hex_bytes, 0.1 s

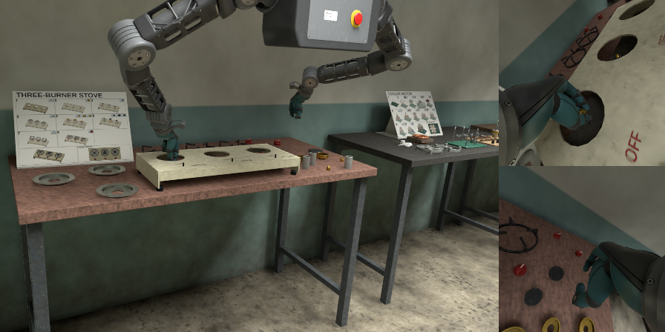R 225 314 1933, 0 100 -1, -25 1 97, 16, tips 17 25 106, 17 69 107, 6 43 75, -10 41 66. L -263 429 1523, -1 100 1, -10 0 -100, 5, tips 17 -38 124, 25 -58 126, 6 -58 125, -10 -43 55. Base. Camera 490, 2 27 96, 100 -6 0

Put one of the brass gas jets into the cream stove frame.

800800800800800800D5D8008008008008008008008008008008008007FB8008017F97FC8BDFFF800800800800800800800800800800800800800800800
